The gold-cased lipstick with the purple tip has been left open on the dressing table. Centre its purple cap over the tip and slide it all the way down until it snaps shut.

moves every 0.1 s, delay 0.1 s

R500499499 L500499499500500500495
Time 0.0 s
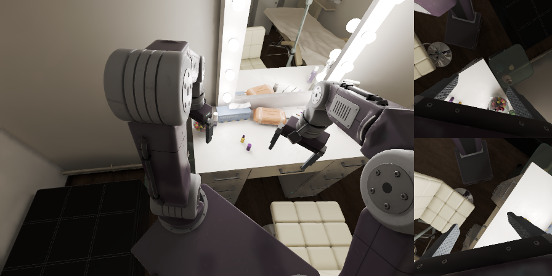C555 R568637323500600500422500562110e560550262 L488637348500600500422500562110e482539292

L507502502
L517506507501498499486
R501500499 L528511513502497499500
L536514518502497499492
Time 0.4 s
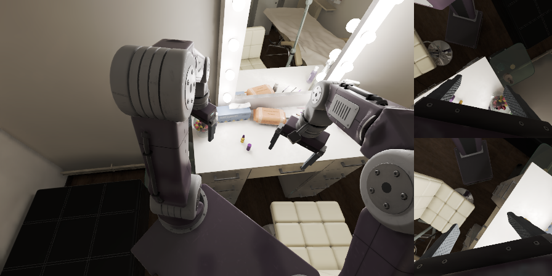C555 R568637323500600500422500562110e560550263 L493639350501600501421500561096e483539294

L541516520503497498500
L543516521503496498491
L543516520503496498500
L542517520503496498492
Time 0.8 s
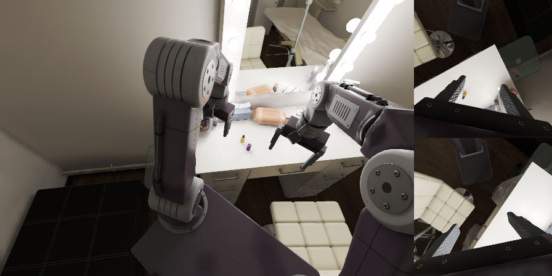C555 R568637323500600500422500562110e559550262 L510646359501600504418499557079e489543305

L541519520503496497500
L540521519503496497491
L539523518503496497500
L538525518503496498494
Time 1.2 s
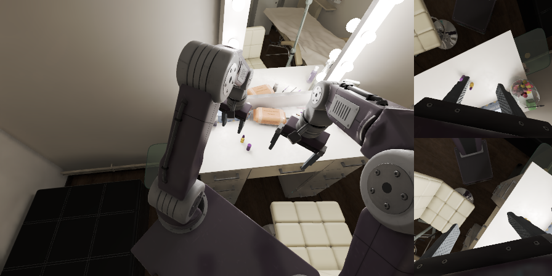C555 R568637323500600500422500562110e559550262 L527655368503600507414499551062e499550316

L535528518503497498500
L533531517504497497500
L531534516504496497500
L530536514503496498500
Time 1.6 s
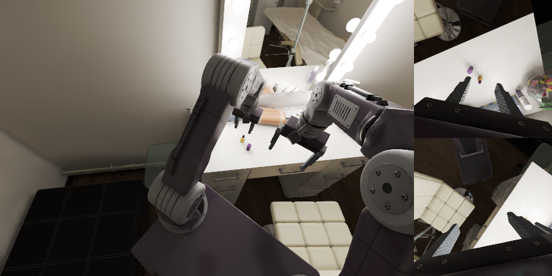C555 R567637323500600500422500562110e559550262 L542669376505599511412499547056e509561325

L527537513503496498500
L524536512503496498500
L520531510503497498500
L514525507503498498500
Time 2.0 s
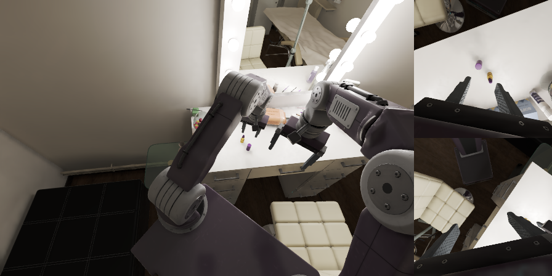C555 R567637323500600500422500562110e559550262 L553685382505599514409499541056e518576331

L508515504
L503505501
hold
L500499499
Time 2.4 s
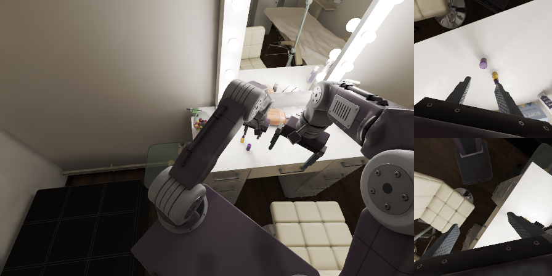C555 R567637322500600500422500562110e559550262 L556690383506599516408500540056e521583333

hold
L500504496
L499512491
L499521488
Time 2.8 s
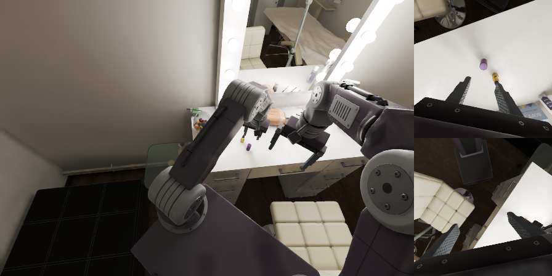C555 R567637322500600500422500562110e559550262 L556692382507599516408500540056e521583333

L499526487
L498528489500500499500
L499527492
L499523495
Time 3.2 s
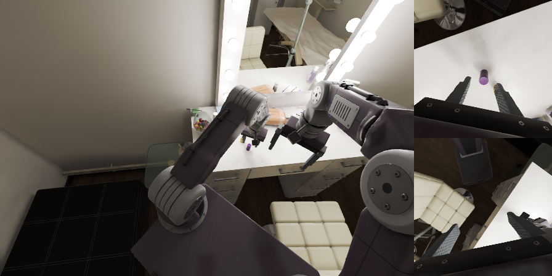C555 R567637323500600500422500562110e559550262 L555703378507598516408500540056e524588334

L499516498
L500509499
L500503499
hold
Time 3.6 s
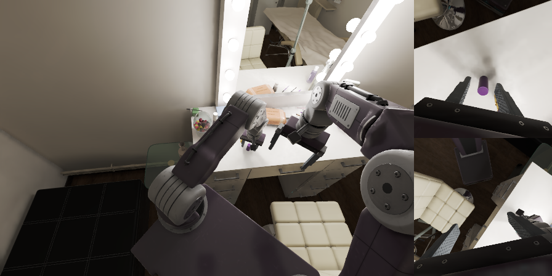C555 R567637322500600500422500562110e559550262 L555710377507599516408500540056e525593335

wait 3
L500498498
hold
hold
L500499499501499500460
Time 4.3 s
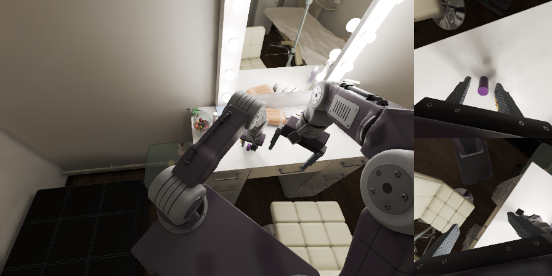C555 R567637323500600500422500562110e559550262 L555710377507598516408501540056e525593335

L500499499501499500460
L500499499500500500460
L499499499500501500474
L499499499500500500500
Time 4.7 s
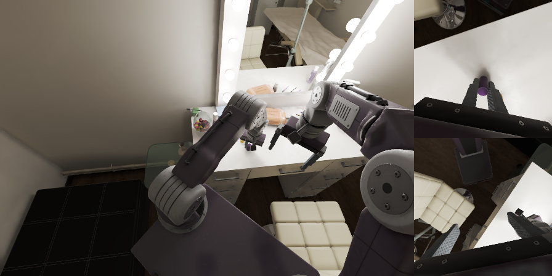C555 R567637323500600500422500562110e559550262 L555710377507598516408500540021e525593335

hold
hold
L500492498
L500482498
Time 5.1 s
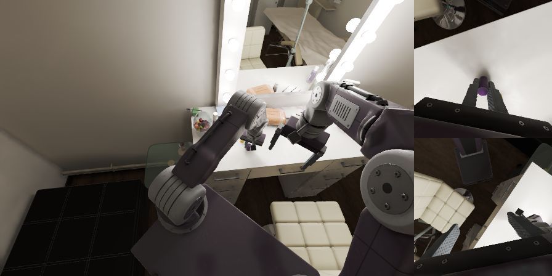C555 R567637323500600500422500562110e559550262 L555710377507598516408500540021e525593335

L499470499
L499461500
L496459505
L491462513
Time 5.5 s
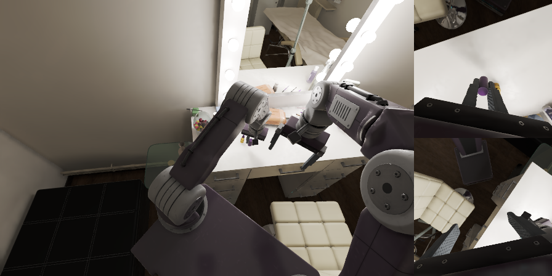C555 R567637322500600500422500562110e559550262 L555696378508598517408501540021e523584333

L488475520
L486493524
L487504522
L491507516
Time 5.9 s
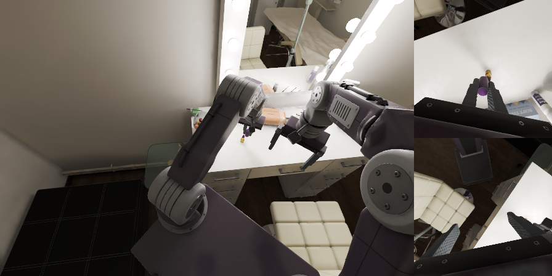C555 R568637323500600500422500562110e559550262 L550688387507598516408501540021e518580334

L495504508
L497501502
hold
hold
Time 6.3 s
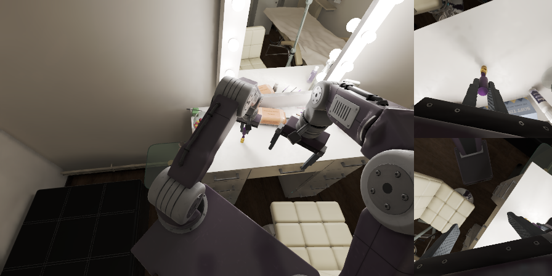C555 R567637322500600500422500562110e559550262 L548690390507598516408500540021e516583337

hold
L501501499500500501500
L502503499
L502504499
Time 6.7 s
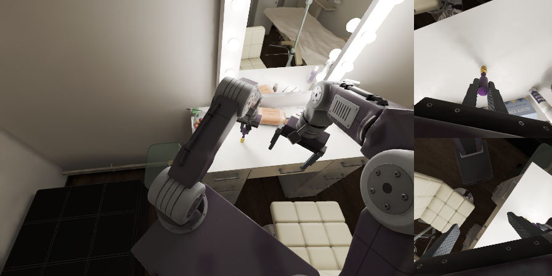C555 R567637323500600500422500562110e559550262 L548691390507598516408500540021e517583337

L500504498
L499504498
L499504499
L500505499
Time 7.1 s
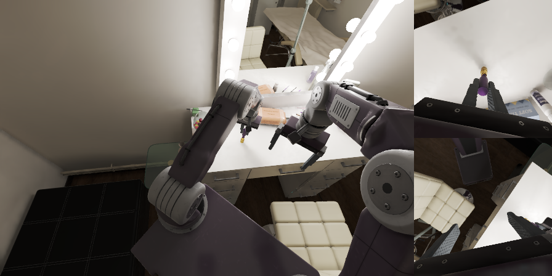C555 R567637322500600500422500562110e559550262 L548693390506598516408500540021e517585337

L500505499
L500504499
L500504498
L500504498
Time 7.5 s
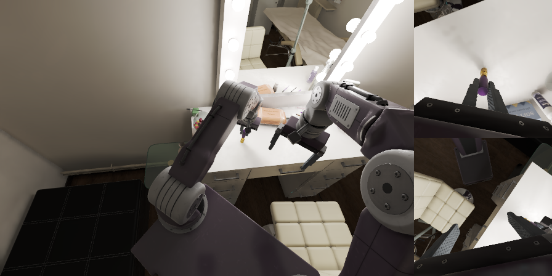C555 R567637322500600500422500562110e559550262 L548695390507598516408500540021e517587338

L500504499
L500504499
L500505499
L500505499
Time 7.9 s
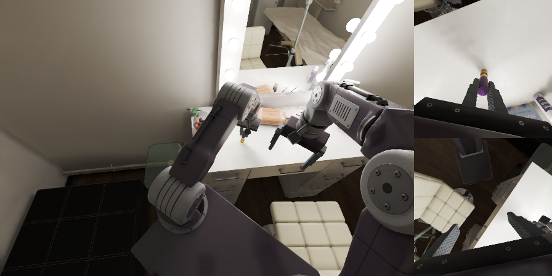C555 R567637322500600500422500562110e559550262 L548698390507598516408500540021e518588338

L500504499
L500504499
L500504499
L500504498
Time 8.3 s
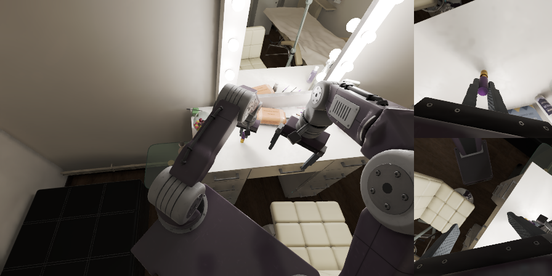C555 R567637322500600500422500562110e559550262 L548700390507598516408500540021e518590339

L500504498
L500504499
L500504499
L499504499
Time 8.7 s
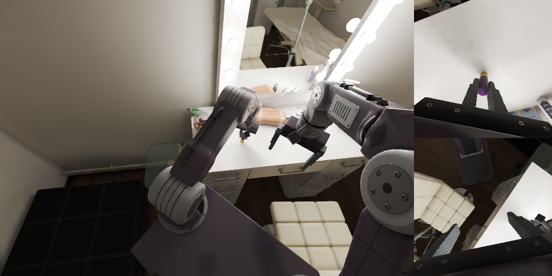C555 R567637322500600500422500562110e559550262 L548702390506598516408500540021e518592339

L499504498
L499506499
L499507499
L500508499
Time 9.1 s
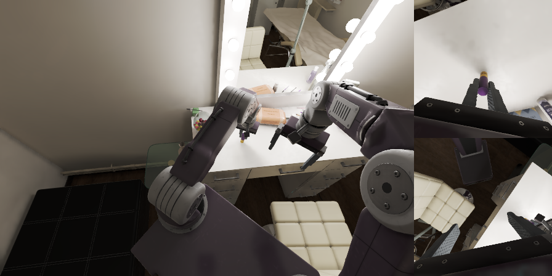C555 R568637323500600500422500562110e559550263 L548703391507598517408500540021e519593340

L500509499
L500500500
hold
L500500500
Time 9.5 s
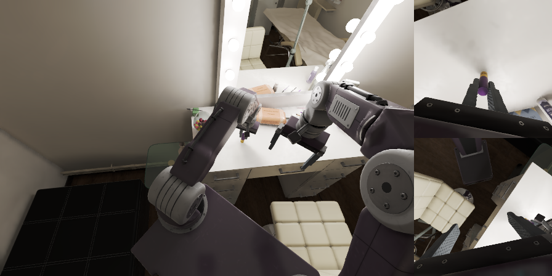C555 R568637323500600500422500562110e559550263 L549703391507598517408500540021e519593340

L499500498
hold
hold
L499500498500500500536
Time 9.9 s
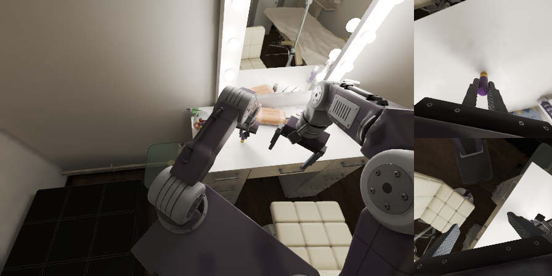C555 R567637323500600500422500562110e559550262 L548703390507598516408500540021e518592339

hold
hold
L500500498
hold
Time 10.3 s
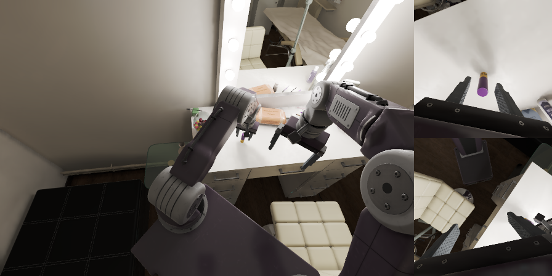C555 R567637323500600500422500562110e559550262 L548703390507598516408500540057e518592339

hold
L500495498
L499487498
L499477497
L498469495
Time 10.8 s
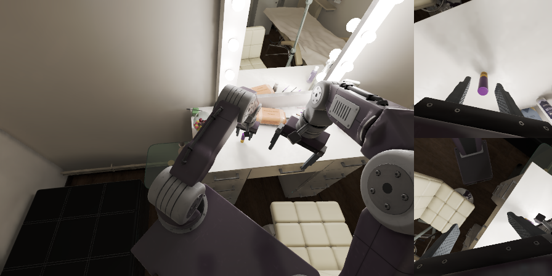C555 R567637322500600500422500562110e559550262 L548701390507598516408500540057e518590339

L498464494
L498463493
L498466493
L498472494
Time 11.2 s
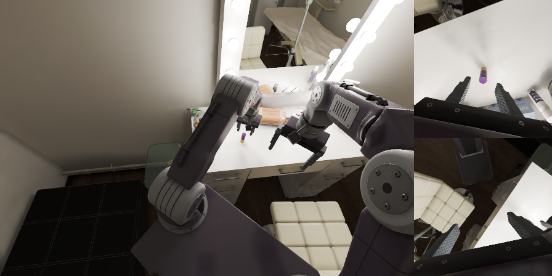C555 R567637322500600500422500562110e559550262 L547687388507598517408500540057e516579335

L498480495
L499490497
hold
L500499499
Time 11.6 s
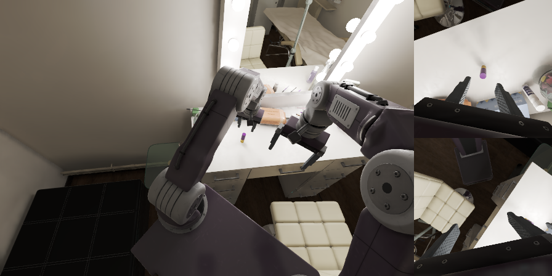C555 R567637323500600500422500562110e559550262 L547678386507598517408500540057e514572332

hold
hold
hold
hold
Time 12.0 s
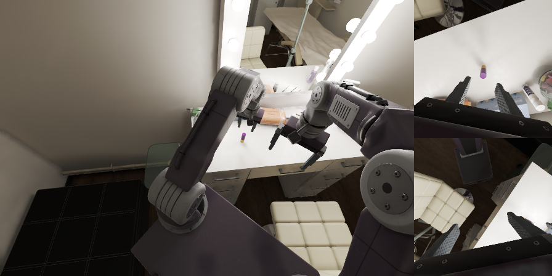C555 R567637323500600500422500562110e559550262 L547678386507598516408500540057e514573332

hold
hold
hold
hold
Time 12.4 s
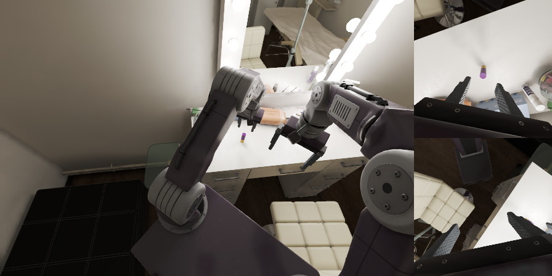C555 R567637323500600500422500562110e559550262 L547678386507598516408500540057e514573332

done
